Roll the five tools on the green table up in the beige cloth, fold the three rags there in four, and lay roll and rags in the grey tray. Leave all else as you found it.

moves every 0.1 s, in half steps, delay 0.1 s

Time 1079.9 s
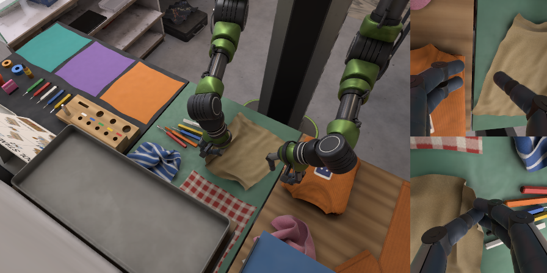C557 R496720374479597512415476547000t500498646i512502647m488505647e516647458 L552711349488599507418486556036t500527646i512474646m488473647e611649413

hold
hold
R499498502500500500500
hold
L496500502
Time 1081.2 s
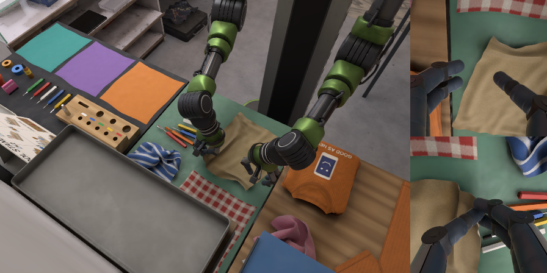C557 R494720374482598510415479548000t500498646i512502647m488505647e515647458 L533717349502600499415503552036t500527646i512474646m488473647e600646407

L461522505498496499500
L466522505499496502500
L472524507499496502500
L478524506499496502500
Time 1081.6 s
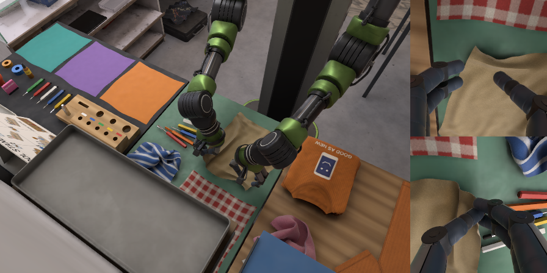C557 R494720374482598510415479548000t500498646i512502647m488505647e515647458 L527721350504600498414504550036t500527646i512474646m488473647e595644405

L486516505
hold
hold
hold
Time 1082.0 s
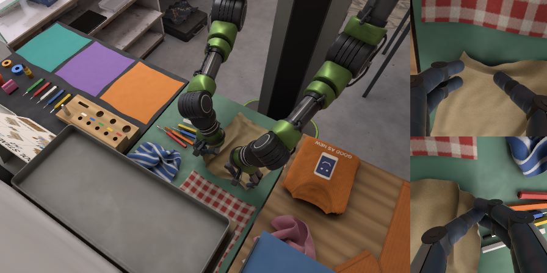C557 R494720374482598510415479548000t500498646i512502647m488505647e515647458 L524724350504600498413504549036t500527646i512474646m488473647e594644404

L505508504
L508518506
L508524509
L507522508
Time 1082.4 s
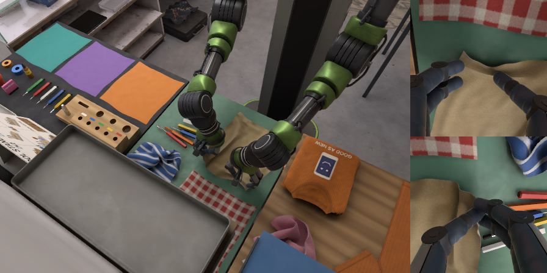C557 R494720374482598510415479548000t500498646i512502647m488505647e515647458 L525726351504600498413504549036t500527646i512474646m488473647e594644404

L504518505
L503514502
L502512501
L502508501
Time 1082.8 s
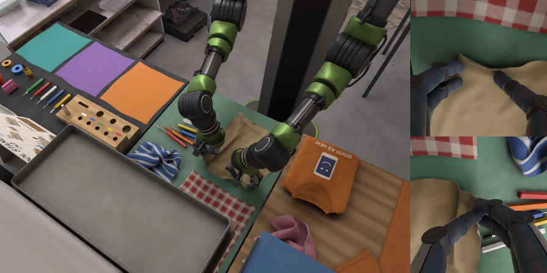C557 R494720374482598510415479548000t500498646i512502647m488505647e515647458 L525729352503600498413504549036t500527645i512474646m488473647e594643404

hold
hold
hold
Lt500496500i500505500m500505500
L502506501
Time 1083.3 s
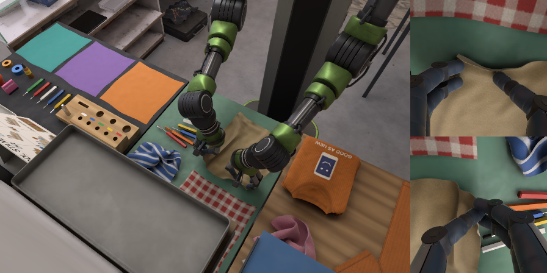C557 R494720374482598510415479548000t500498646i512502647m488505647e515647458 L525729352503600498413503549034t500526645i512475646m488474647e594643404

Lm500505500
Lt500496501i500505500m500505500
Li500505500m500505500
Lt500497501i500505500m500505500
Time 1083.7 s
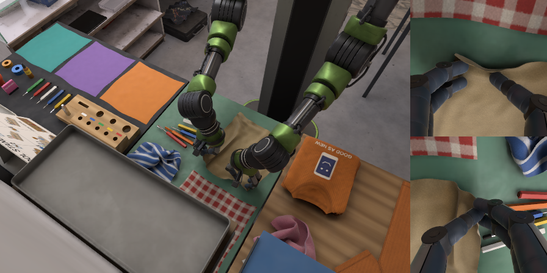C557 R494720374482598510415479548000t500498646i512502647m488505647e515647458 L525729351503600498413503549024t500521645i512480647m488480647e594643404

Lt500496500i500505500m500505500
Lt500496500i500505500m500505500
Lt500496500i500505500m500505500
Lt500497501i500505500m500505500
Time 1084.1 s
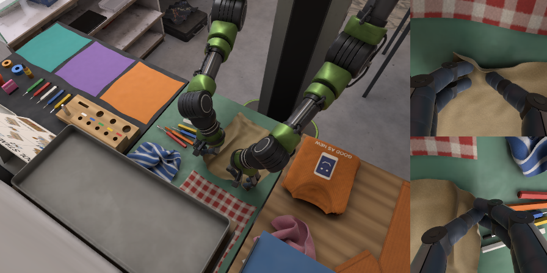C557 R494720374482598510415479548000t500498646i512502647m488505647e515647458 L525729351503600498413503549012t500516645i512487647m488486647e594643404

Lt500497501i500505500m500506500
Lt500497501i500505500m500506500
Lt500496501i500505500m500506500
Lt500496501i500505500m500506500
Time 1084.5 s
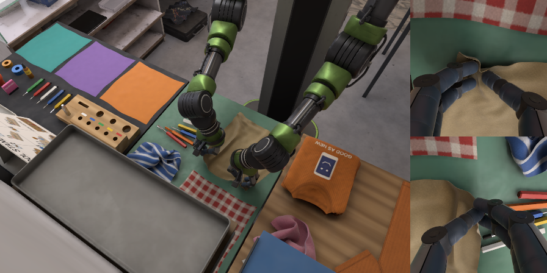C557 R494720374482598510415479548000t500498646i512502647m488505647e515647458 L525729351503600498413503549002t500511645i512492647m488492647e594643404

Lt500496501i500505500m500506500
Lt500496501i500506500m500506500
Lt500500499i500506499
Lt500493497i500507497m500506497
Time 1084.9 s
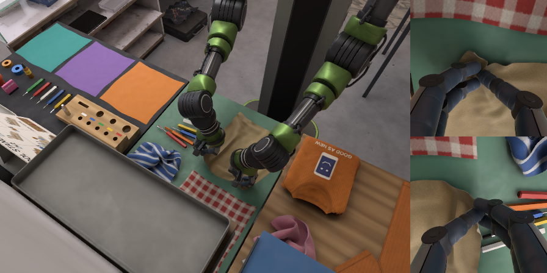C557 R494720374482598510415479548000t500498646i512502647m488505647e515647458 L525729351503600498413504549000t500509646i512494648m488496648e594643404

Lt500487494i500511495m500511495
Lt500482492i500514493m500514493
hold
L504506505
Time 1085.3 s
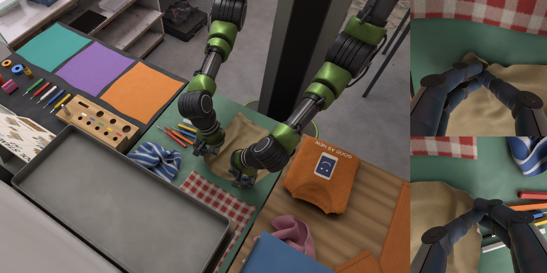C557 R494720374482598510415479548000t500498646i512502647m488505647e515647458 L525729351503600498413504549000t500506645i512499646m488498647e594643404

Lm500512494
L501504506
Li500509495
L499504504
hold
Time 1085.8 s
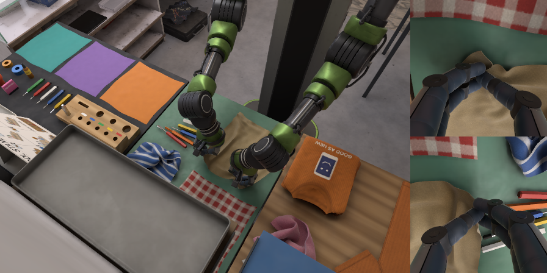C557 R494720374482598510415479548000t500498646i512502647m488505647e515647458 L525729352503600498413504549000t500505645i512499646m488498647e594643404

R502500501 L499504504
L499504504
hold
L499504504
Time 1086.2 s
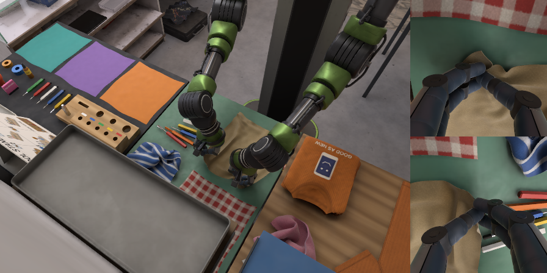C557 R494720374482598510415479548000t500498646i512502647m488505647e515647458 L524729352503600498413504549000t500505645i512499646m488498647e593643404

hold
hold
hold
R500498500500500497500 L500502503
L503498502
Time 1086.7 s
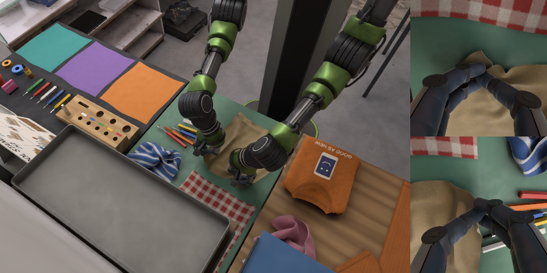C557 R494720374482598510415479548000t500498646i512502647m488505647e515647458 L524729352503600498413504549000t500505645i512499646m488498647e593643404

R499500502500500497500 L503494502
R499500502500500497500 L503490500
R499500502498500496500 L504486498
L504486498
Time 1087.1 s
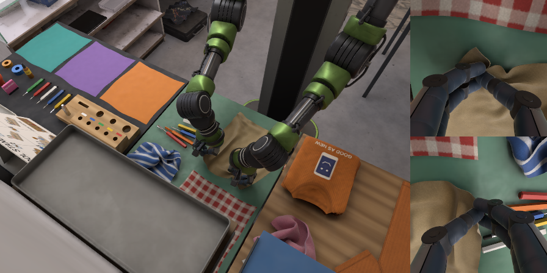C557 R493720374483598510414481548000t500498646i512502647m488505647e515647458 L524729352504600498413504549000t500505645i512500645m488498647e594643404

R498500499496500495500 L507486498
R497502498496500495500 L508486496
R495502496495500494500 L510486493
R495504496495500494500 L512486491
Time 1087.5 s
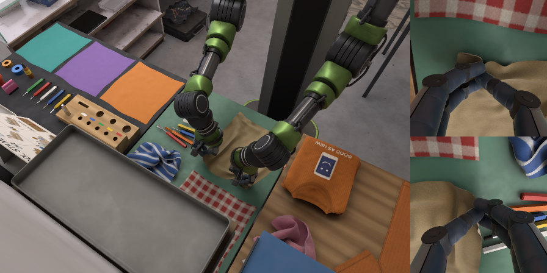C557 R493720373486599508414484548000t500498646i512502647m488505647e514647458 L525726351503600498413504549000t500504644i512499646m488499646e595644405

R495504496496500492500 L516486489
R494504495496500492500 L520484487
R492504494496500492500 L522484484
R492506494495500494500 L524486485t500495498i500502499m500502498
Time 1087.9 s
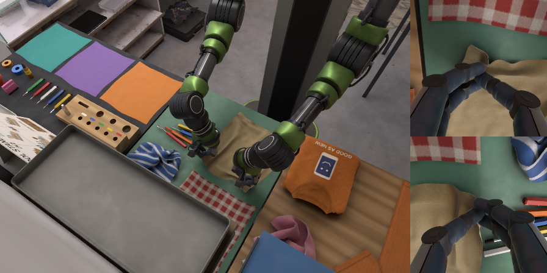C557 R492721372491599505413490549000t500498646i512502647m488505647e512647457 L528724349503600498413504549000t500504644i512499646m488499646e596644405

R495504496 L516490489
R498502499497500498500 L509494494i500503498m500503497
Lt500496498i500503498m500503498
Lt500499500i500501500m500501500
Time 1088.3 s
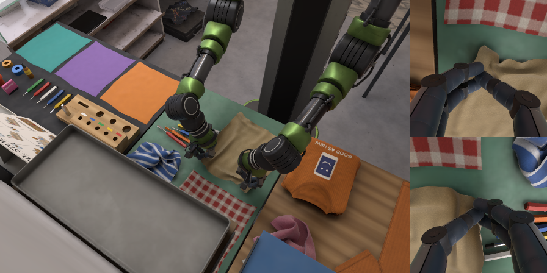C557 R491722371494600503413493549000t500498646i512502647m488505647e512646456 L530723347503600498413504549000t500504644i512498646m488498646e597644404

Li500501500m500501500
hold
Lt500499500i500501499m500501499
Lt500499500
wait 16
L494508508
L488518513
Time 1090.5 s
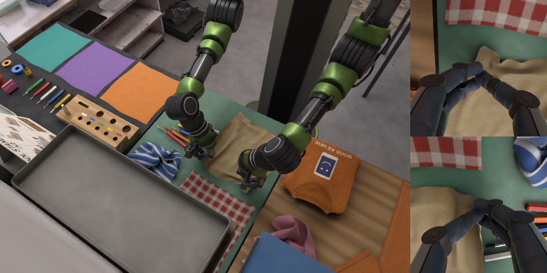C557 R491722371494600503413493549000t500498646i512502647m488505647e512646456 L530723347504600498413504549000t500505645i512496646m488496646e597644404

L484524515
L486522512
L491520508
L496518505
